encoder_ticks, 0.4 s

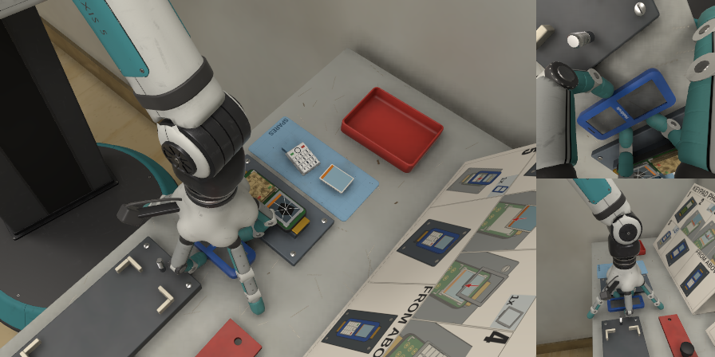R joints -18 42 106 0 32 -84, 550 161 7, 0 0 -100, -22 98 0, 52, tips 0 -35 136, 105 -34 136, 19 28 135, -19 28 135, -101 -33 139. Torso joints 758. Camera 821 29 658, -41 32 -85, 59 81 2
1842,2527,3250,2045,2414,1091,52,0,-35,136,105,-34,136,19,28,135,-19,28,135,-101,-33,139,758

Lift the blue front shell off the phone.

1843,2512,3254,2049,2425,1087,60,0,-39,140,106,-34,135,23,31,139,-22,31,139,-104,-34,137,758
